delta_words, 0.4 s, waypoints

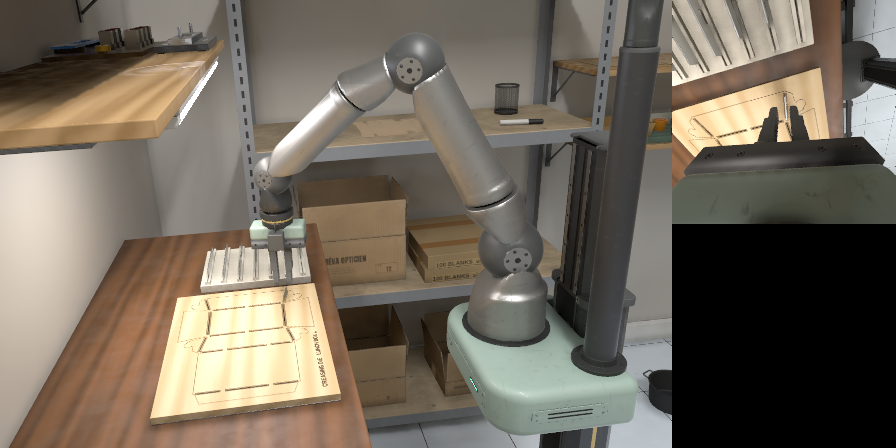R -141 554 1135, 1 100 1, 100 -1 -5, 16. Base. Camera 1515, -2 36 93, 100 5 0

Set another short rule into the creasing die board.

R left 38 up 15 away 116 ccw 9
